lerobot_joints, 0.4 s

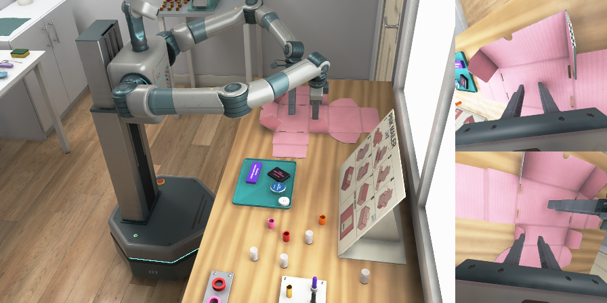R joints 97 13 -90 57 -74 84 -136, 752 -19 80, 0 27 -96, -2 96 27, 36. L joints 105 32 -112 92 120 -54 48, 651 65 25, 2 -46 -89, 2 89 -46, 37. Torso joints 546. Base. Camera 784 -1624 1104, -20 77 -60, 98 19 -8
{"right_j1.pos": 97.2, "right_j2.pos": 12.8, "right_j3.pos": -90.0, "right_j4.pos": 57.1, "right_j5.pos": -73.7, "right_j6.pos": 84.1, "right_j7.pos": -136.4, "right_grip.pos": 28, "left_j1.pos": 104.9, "left_j2.pos": 31.8, "left_j3.pos": -111.5, "left_j4.pos": 92.4, "left_j5.pos": 119.7, "left_j6.pos": -53.7, "left_j7.pos": 48.1, "left_grip.pos": 29, "t1.pos": 546.2, "forward.pos": 0.0, "left.pos": 0.0, "turn_left.pos": 0.0}

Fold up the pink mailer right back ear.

{"right_j1.pos": 94.2, "right_j2.pos": 9.2, "right_j3.pos": -93.1, "right_j4.pos": 55.9, "right_j5.pos": -77.3, "right_j6.pos": 82.3, "right_j7.pos": -134.7, "right_grip.pos": 31, "left_j1.pos": 103.7, "left_j2.pos": 31.9, "left_j3.pos": -111.5, "left_j4.pos": 92.4, "left_j5.pos": 120.3, "left_j6.pos": -53.6, "left_j7.pos": 47.6, "left_grip.pos": 32, "t1.pos": 544.3, "forward.pos": 0.0, "left.pos": 0.0, "turn_left.pos": -0.1}
